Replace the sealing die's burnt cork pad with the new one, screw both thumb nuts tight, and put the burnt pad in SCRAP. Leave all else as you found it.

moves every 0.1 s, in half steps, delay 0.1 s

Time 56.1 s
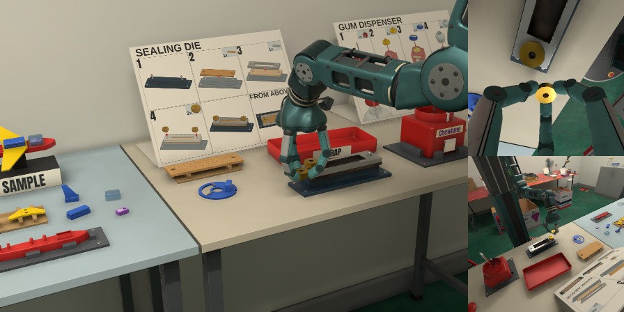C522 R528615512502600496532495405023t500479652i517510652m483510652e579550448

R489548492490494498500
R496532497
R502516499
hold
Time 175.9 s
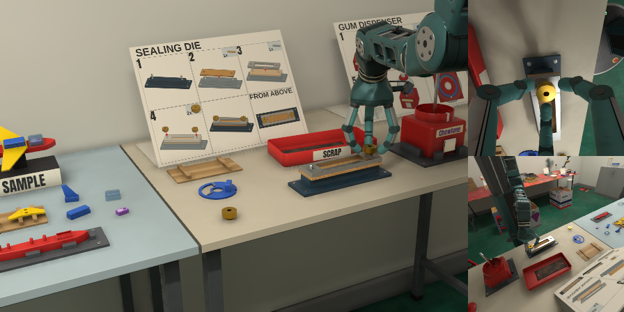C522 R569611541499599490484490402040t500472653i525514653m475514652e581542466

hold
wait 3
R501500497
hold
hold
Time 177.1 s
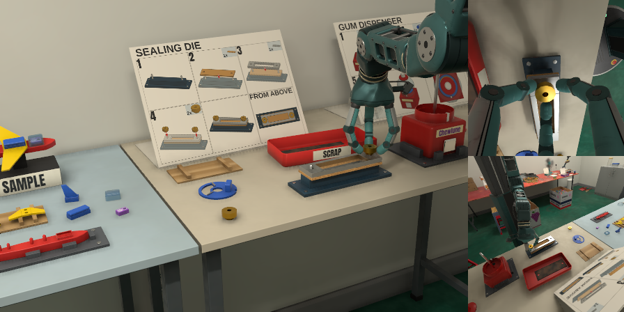C522 R569611541499599490485490402032t500476653i521512653m478513652e581542465

R500500500500504500500t500500499i495497500m504498500
R500500500500506500500i497498499m504498500
R500500500500512500500t500499500i499499499m504497500
R500500500500524500500t500506499i493496497m505497498
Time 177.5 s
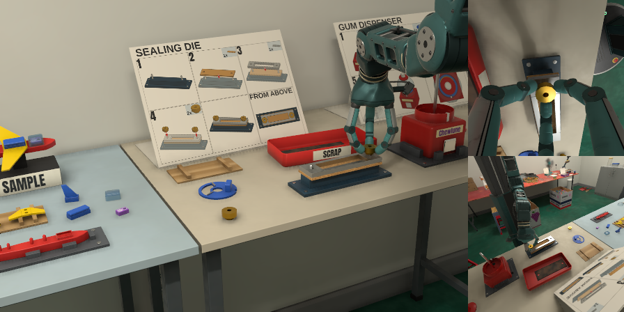C522 R570611541498599490481490402028t500476652i519511653m481511653e581542466

R500502500498558501500t500512496i485491492m512493493
R502502499498592501500t500514494i482490491m515491491
R500500500500608500500t500514494i483490491m516491491
R500500500502612499500t500515493i481489490m518490490
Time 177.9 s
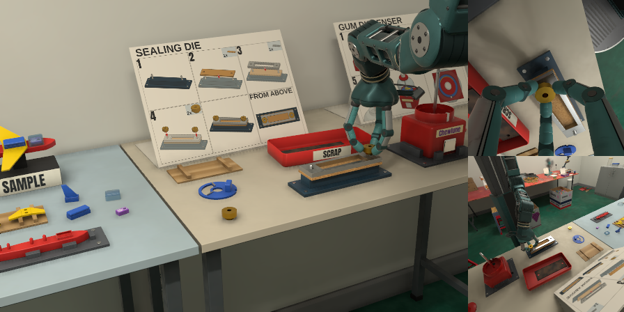C522 R570612541493599492437489423024t500478652i516510652m482510652e579540468

R500500500500612500500t500517492i480488488m520488488
R500500500500610500500t500518492i479488487m521488487
R500500500497610499500
R500500500497610499500i479488487
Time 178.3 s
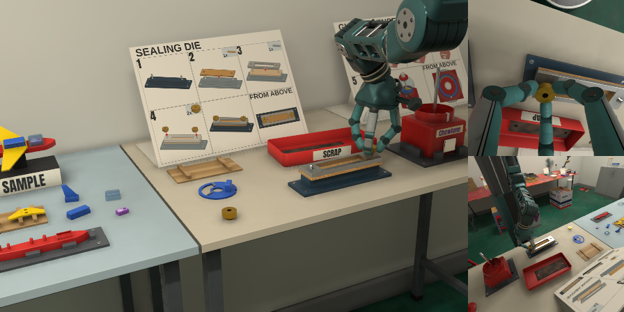C522 R569612541489599500401489494024t500479652i516509652m482510652e575536477

R502500499500610500500
R502498499500612500500
R499498498498612501500
R499500498498610501500
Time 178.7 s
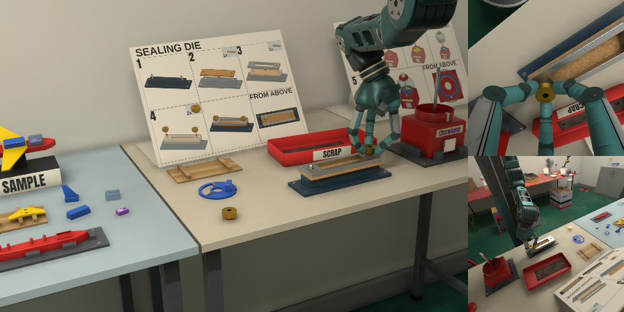C522 R569612541493599508428490568023t500479652i516509652m482510652e574529488

R499500498501610502500
R501498497501612502500
R499500498500610500500
R499500498500610500500
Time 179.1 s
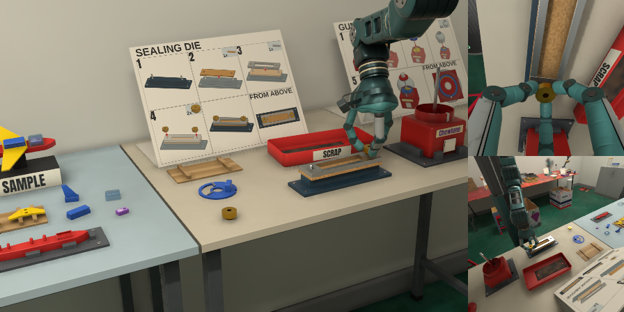C522 R569612541500599511501489599023t500479652i517510652m482510652e578525493

R499500498501612502500i478488487m521488488
R499500498501612502500i477489487
R500500500501610502500i477489487
R499500498503610501500i477489487
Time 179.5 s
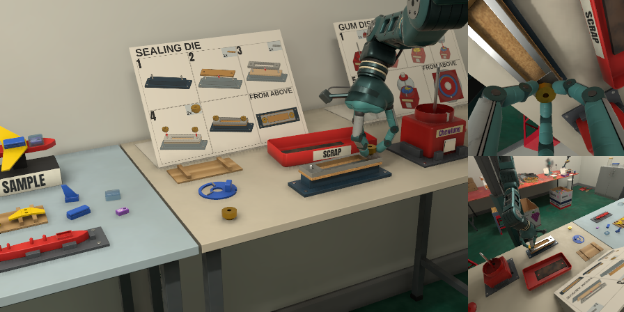C522 R569612541508599506573490568023t500479652i517510652m483510652e582529488

R499500498502612499500i477489487
R500500500502612499500i477489487
R500500500503612501500i477489487m520489488
R500500500503612501500i477489487
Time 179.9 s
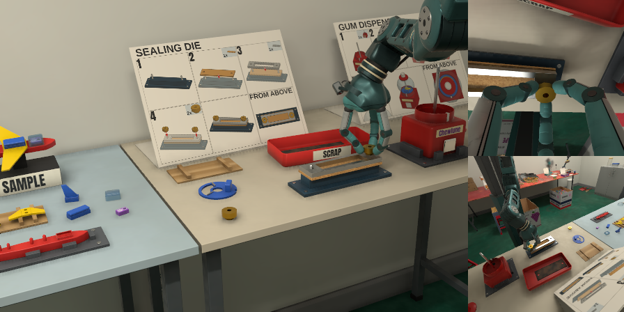C522 R570612541511599498599489493023t500479652i517510652m483510652e584536478

R500500500502612499500i477489487
R500500500501608497500i477489487
R500500500504588498500i477489487
R498500501504564498500i477489487
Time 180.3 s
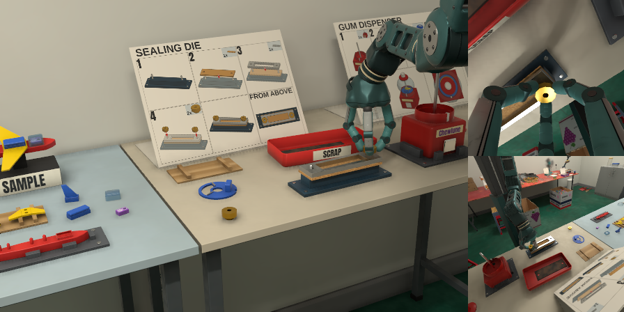C522 R570612541506599490565489424023t500479652i517510652m483510652e584540469

R498500501504536498500i477489487m520489489
Ri477489487
Ri477489487
Ri477490487m520489489
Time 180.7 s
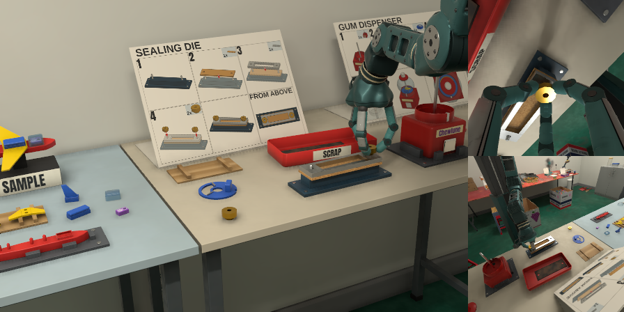C522 R570612541504599491546490412023t500479652i517510652m483510652e583541466

Rt500513494i482492491m515492492
R498498501502496499500t500504499i494497498m505497498
R497498499500490500500t500499500i501500500m499500500
R498500501499480498500t500499500
R500500500501466497500t500499499i501500499m498501499
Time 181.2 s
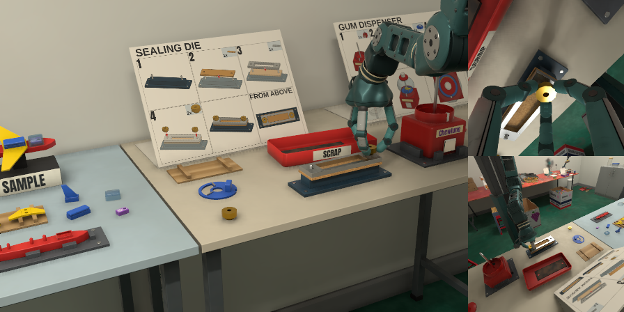C522 R569612541504599490550490414027t500477653i519511653m482511652e583542466

R500500500502436499500t500498500i501501500m498501500
R500500500500406500500t500495499i505503499m495503500
R500498500500392500500t500494500i506503500
R500498500501390502500t500497500m496502500
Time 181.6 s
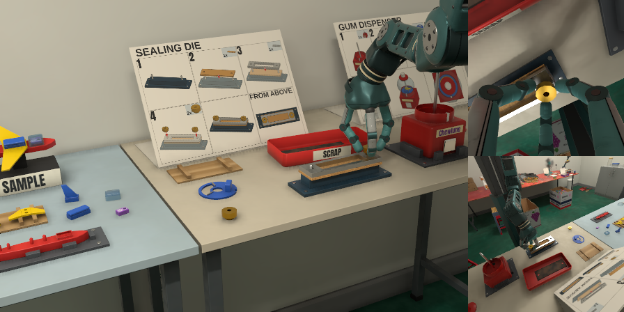C522 R569612541510599494587489451034t500474652i522513652m479512652e584540470

R501500502501390502500i502501500
R501500502500390500500
R500500500500390500500
R499498498500390500500
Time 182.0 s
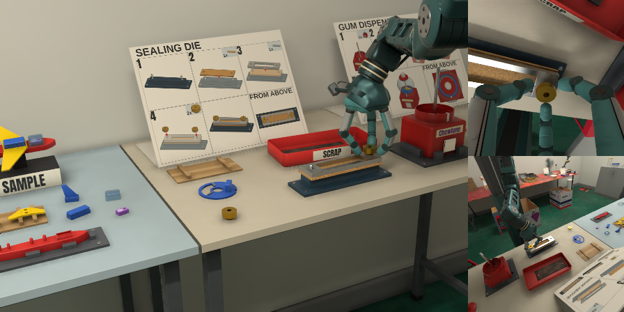C522 R570612541510599504595489530040t500472652i525514652m476514652e584535479

R500498500497390499500
R500500500497390499500
R500500500500392500500
R500500500500390500500
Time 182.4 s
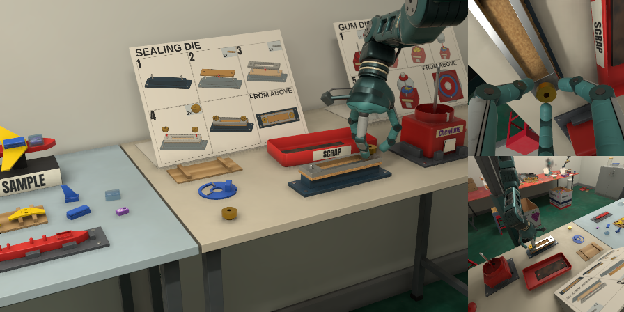C522 R570612541504599509543490590040t500472652i525514652m476514652e582528490

R500498500500390500500
R500498500500390500500
R500500500499392498500
R500500500499390498500
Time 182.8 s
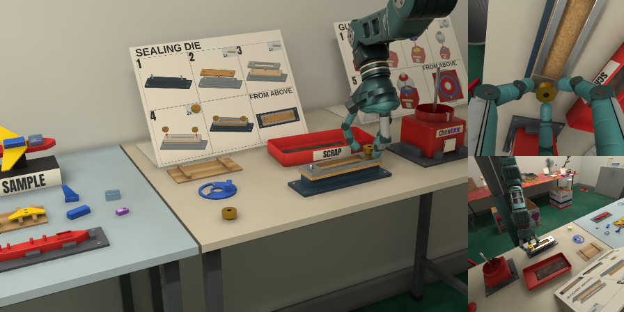C522 R570612541496599510465489593040t500472652i525514652m476514652e577525493

R500500500500390500500
R500500500502390499500
R500500500502392499500
R500500500500390500500
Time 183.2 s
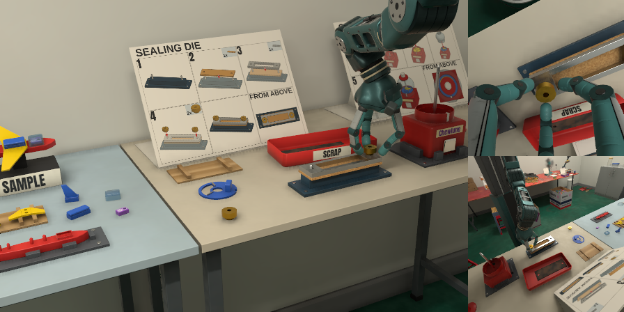C522 R570612541490599504408489538040t500472652i525514652m476514652e574530486

R498500501500390500500
R498500501502392499500
R500500500502392499500
R500500500502390499500
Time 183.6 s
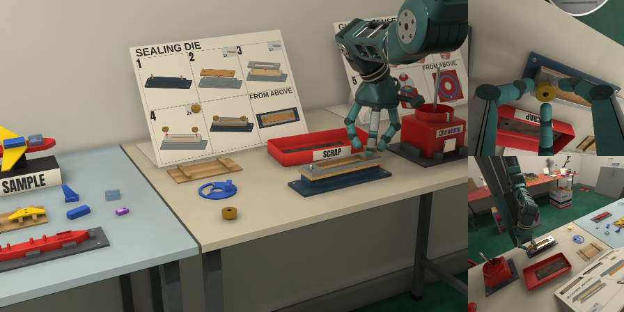C522 R569612541490599495409489460040t500472652i525514652m476514652e576536476

R500500500500390500500
R499500498500394500500
R500500500501412502500
R501500502503436501500
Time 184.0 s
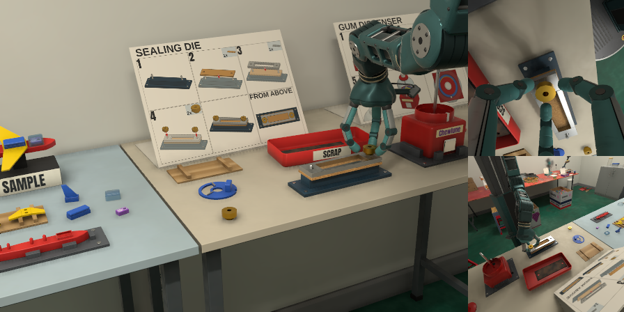C522 R569612541497599490464489407040t500472652i525514652m476514652e579541468

R500500500503466501500
R500500500500488500500
hold
hold
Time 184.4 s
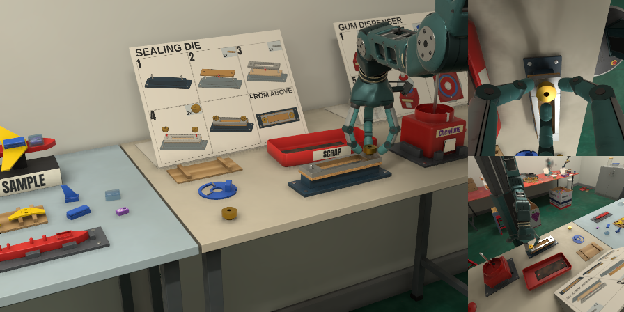C522 R569612541499599490486490401040t500472652i525514652m476514652e581542466

R501502497500502500500t500502500i498499500m501499500
Rt500504500i496498500m503498500
R500500500500502500500t500504500
Rt500504500i496498500m503498500
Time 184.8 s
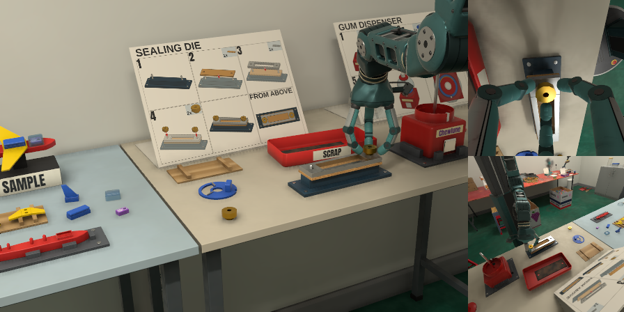C522 R569612541499599490485490402035t500475652i523513652m477513652e581542466

R500500500500504500500t500504500i496498500m503498500
R502500499500506500500t500504500i496498500m503498500
R502500499500512500500t500504500i496498500m503498500
R499500498500526500500t500499500i499500500m503498500
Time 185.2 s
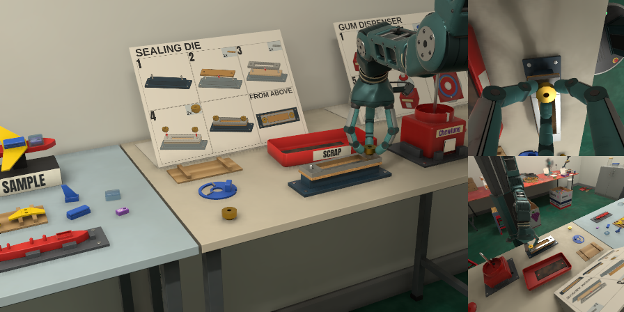C522 R570612541498599490482490402027t500478653i519511653m481511652e581542466

R501502497498558501500t500503499i496498498m503498499
R501502497498592501500t500510496i488493494m511494495
R502500499500608500500t500517492i481489489m517490490
R500500500499610498500t500518491i481489489m519489489
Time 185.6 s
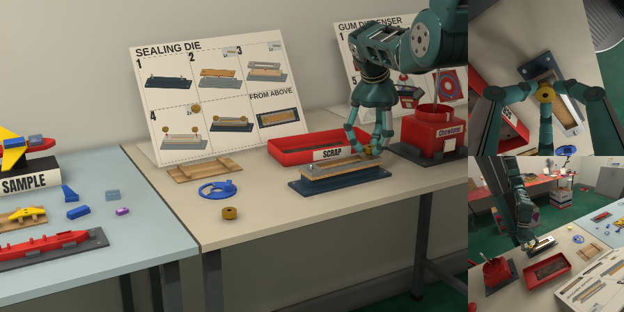C522 R570612541493599492437489423025t500478653i517510652m482510652e579540468

R499500498499612498500t500518491i480488488m519488488
R499498498500612500500i481488489
R499498498500610500500
R499498498500610500500t500517492
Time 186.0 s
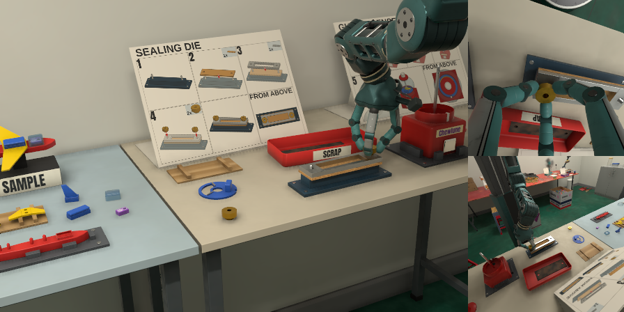C522 R570612541489599500401489494023t500479652i517510652m483510651e575536477

R499498498498612501500
R499498498498610501500
R499498498498610501500
R499498498498610501500
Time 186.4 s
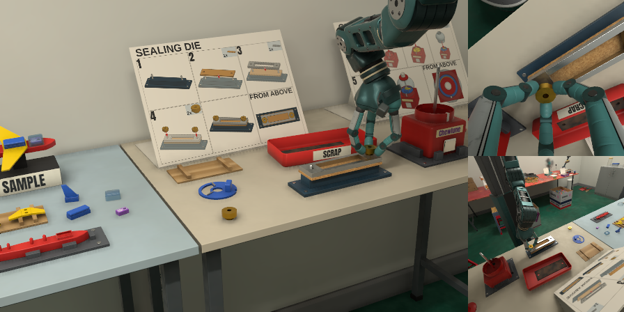C522 R569612541492599508428489568023t500479652i517510652m483510651e575529488

R499498498500610500500
R499498498500610500500
R499498498500610500500i481488489m519488489
R499500498500612500500i481488489m519488489
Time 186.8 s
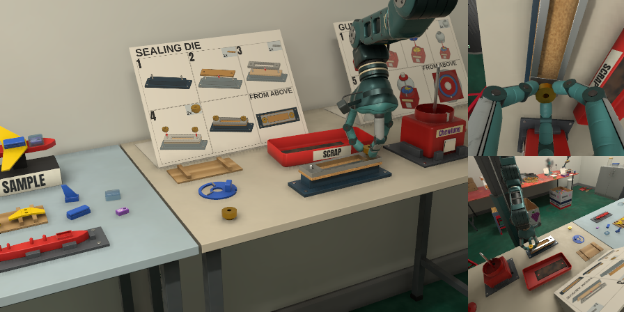C522 R569612541501599511500489599023t500480652i517510652m483510651e578525493

R499500498501610502500i481488489m519488489
R499498498501612502500i481488489m518488489
R499500498501612502500i481488489m518488489
R499500498503612501500i481487488m518488489
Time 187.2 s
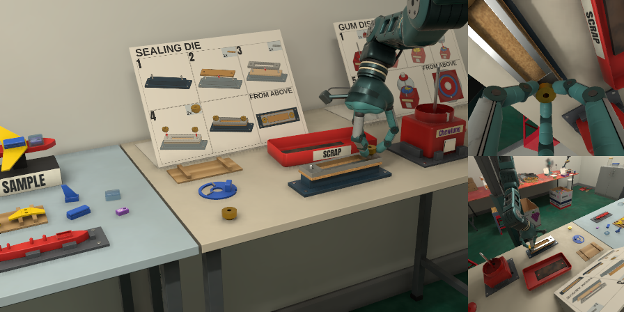C522 R569612541508599506573490568023t500480652i517510652m483510651e582529488

R499500498502610499500i481487488m518487489
R500500500502610499500i481487488m518488489
R500500500503612501500i481487488m518487489
R499500498503612501500i481487489m518487489
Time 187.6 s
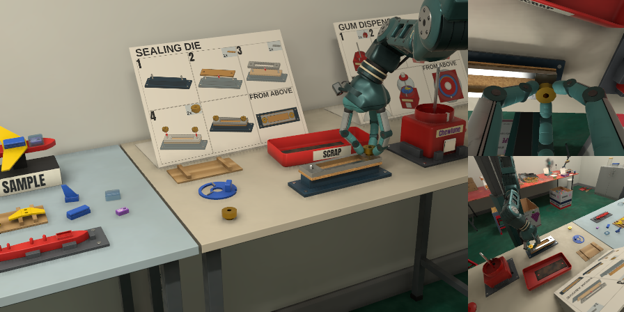C522 R569612541511599498599489493023t500480652i517510652m483510651e584536478

R499500498502612499500i481487489m518487489
R499500498501608497500i481487488m518488489
R499500498504588498500i481487488m518488489
R499498498504564498500i481487488m518488489
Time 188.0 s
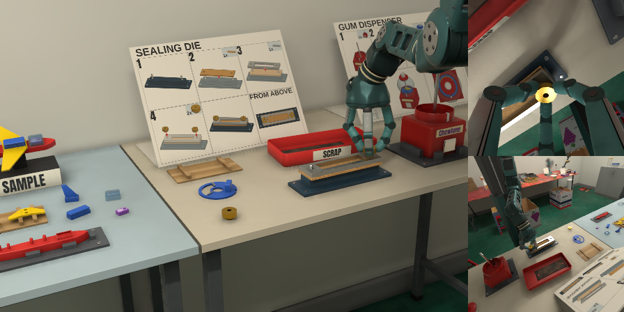C522 R570612541506599491565489424023t500480652i517510652m483510651e584540469

R499498498502536499500i481487488m518487489
Ri481487488m517488489
Ri481487488m517487489
Ri481487488m517487489
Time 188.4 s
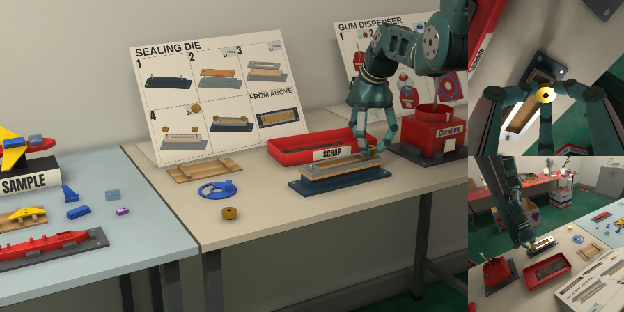C522 R570612541504599490546489412023t500479652i517510652m483510651e583541467

R499500498500500500500i481487488m517487489
Ri481487488m517487489
Ri481487488m517487489
Ri481486489m517487489
Rt500515493i484488490m515489491
R499498498501496497500t500506498i493495497m506495497
R499498498503490496500t500499500i501500500m499500500
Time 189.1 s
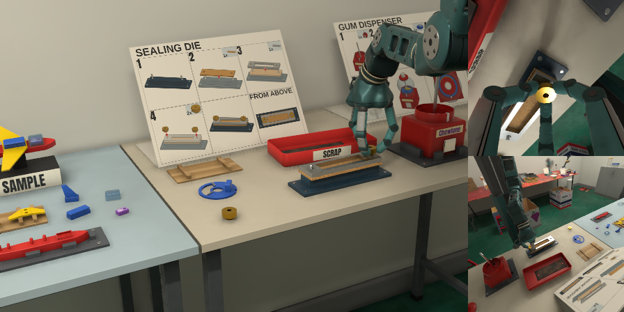C522 R570612541503599490546489412023t500479652i517510652m483510651e583541467

R497498499503482496500t500499500
R497498499502470499500t500499500i501501500m499501500
R500498500500442500500t500498500i501501500m498501500
R502500499500412500500t500496499i503502499m496503500
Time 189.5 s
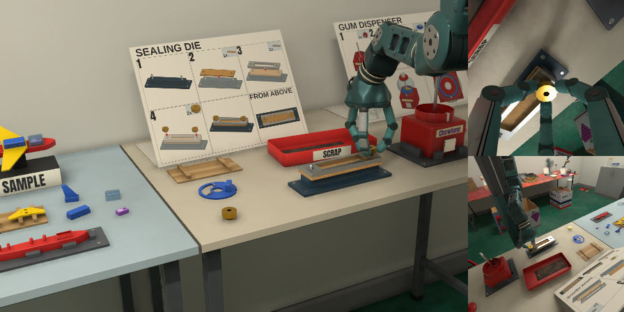C522 R569612541506599491561490421028t500477653i520512653m482511652e583541467

R501500502500394500500t500495499i505503499m495503500
R499500503500388500500t500496500
R501498502500390500500m497502501
R500500500500390500500i501500501
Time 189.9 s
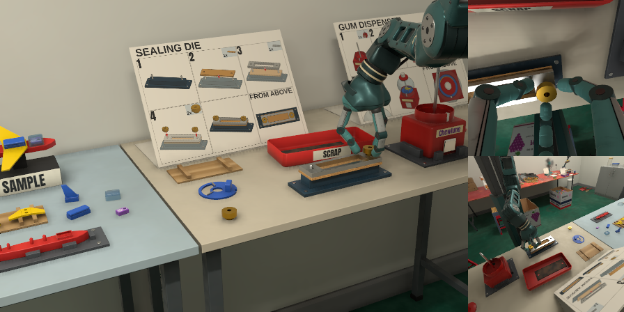C522 R569612541511599498598489486039t500472652i524514652m477513652e584538474

R500500500500390500500
R499500498500390500500
R500498500498390501500
R502498499498390501500
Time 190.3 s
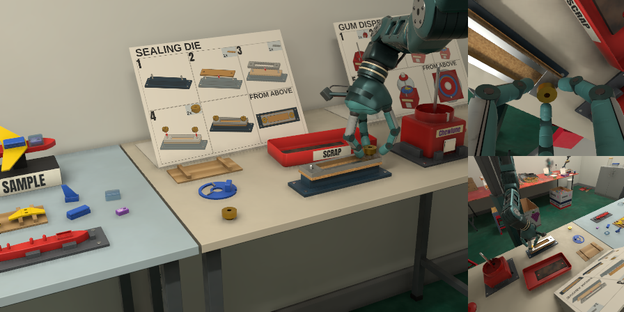C522 R569612541509599507578489562040t500471652i525514653m476514652e583532484

R502498499500392500500
R500500500500390500500
R501500502499390498500
R500498500499390498500
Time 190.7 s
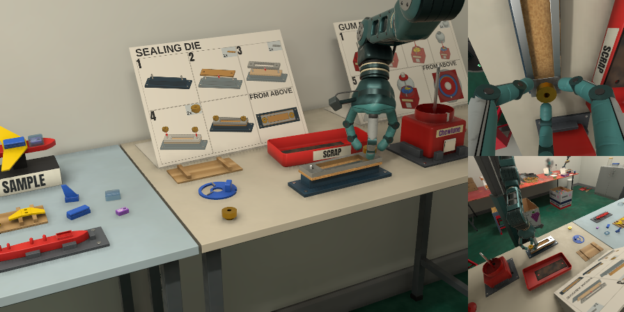C522 R570612541500599511508489599040t500471652i525514653m476514652e580526492

R500500500500392500500
R500500500500390500500
R500500500499390498500
R500500500501390497500
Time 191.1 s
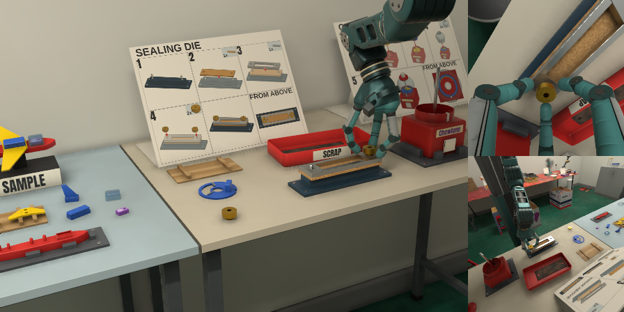C522 R570612541492599508433489574040t500471652i525514653m476514652e575526491

R499500498502392499500
R500500500500390500500
R498500501500390500500
R498500501500392500500
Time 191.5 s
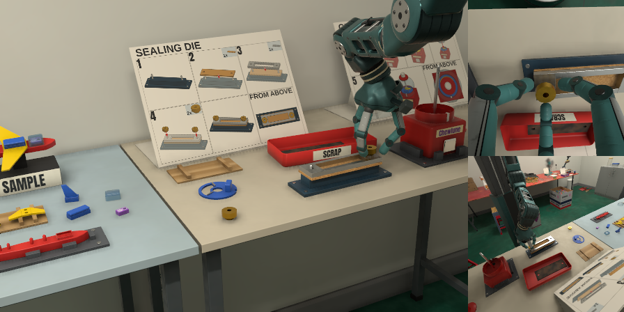C522 R569612541489599500401489502040t500471652i525514653m476514652e575533482

R500500500502390499500
R500500500502390499500
R499502498500390500500
R499500498501392502500
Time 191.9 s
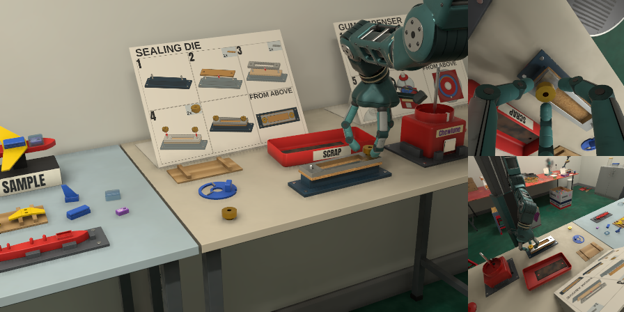C522 R569612541493599492430490429040t500471652i525514653m476514652e577539472

R500500500501410502500
R501500502503432501500
R501500502502460499500
R500500500500484500500
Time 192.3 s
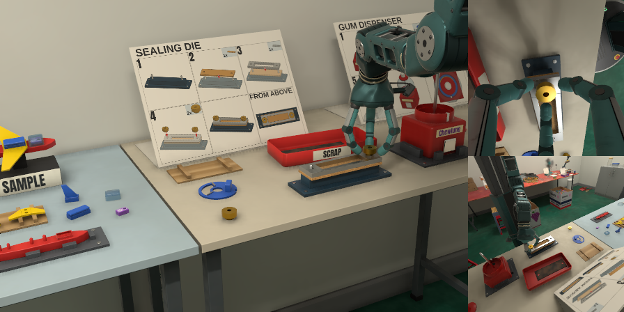C522 R569612541498599490483490402040t500471652i525514653m476514652e580541466

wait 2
Rt500501500i498499500m501499500
R502500499500502500500t500505500i495497500m504497500
hold
R500500500500502500500t500505500i495497500m504497500
